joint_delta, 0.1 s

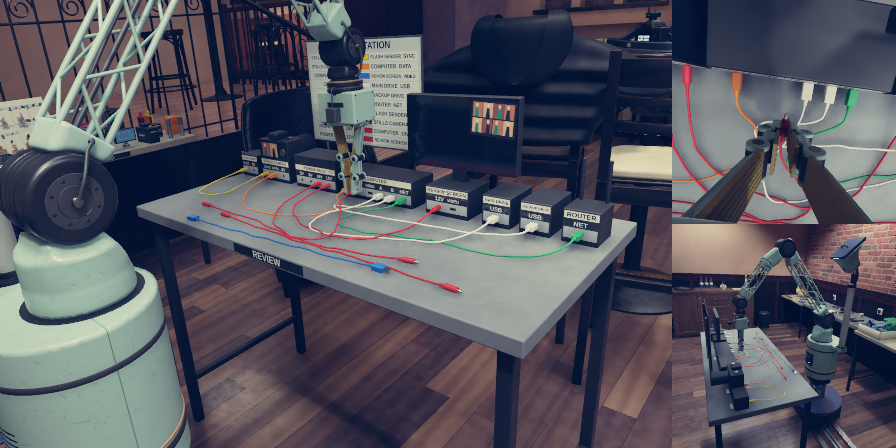R joints -1 33 111 -2 36 3, 732 -2 70, -1 -2 -100, -1 -100 2, 11. Torso joints 17. Base. Camera -251 -874 466, 67 65 -36, 67 -74 -8

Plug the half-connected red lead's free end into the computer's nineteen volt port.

R481521473518501507489 B500500500
